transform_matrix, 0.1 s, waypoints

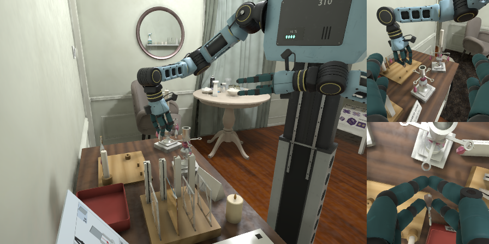R 399 -384 987, -23 6 -97, 19 98 1, 0, tips 19 -6 131, 19 7 130, -19 13 131, -19 -11 131. L 266 -98 1188, 7 -98 -17, -100 -8 0, 112, tips 19 66 131, 19 -66 131, -19 -66 131, -19 66 131. Base. Camera 926 262 1306, -66 -68 -32, -71 70 0
right matrix: -0.954 0.189 -0.231 0.399 0.181 0.982 0.056 -0.384 0.237 0.012 -0.971 0.987; gripper: 0.000; thumb: 0.019 -0.006 0.131; index: 0.019 0.007 0.130; middle: -0.019 0.013 0.131; ring: -0.019 -0.011 0.131
left matrix: 0.013 -0.997 0.075 0.266 -0.174 -0.076 -0.982 -0.098 0.985 -0.001 -0.175 1.188; gripper: 0.112; thumb: 0.019 0.066 0.131; index: 0.019 -0.066 0.131; middle: -0.019 -0.066 0.131; ring: -0.019 0.066 0.131
base: 0.000 0.000 0.000

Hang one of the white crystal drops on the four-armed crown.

right matrix: -0.876 0.432 -0.214 0.399 0.418 0.902 0.107 -0.400 0.239 0.004 -0.971 0.923; thumb: 0.019 -0.004 0.130; index: 0.019 0.004 0.129; middle: -0.019 0.007 0.130; ring: -0.019 -0.005 0.129
left matrix: 0.016 -0.997 0.073 0.267 -0.176 -0.074 -0.982 -0.098 0.984 0.003 -0.177 1.188
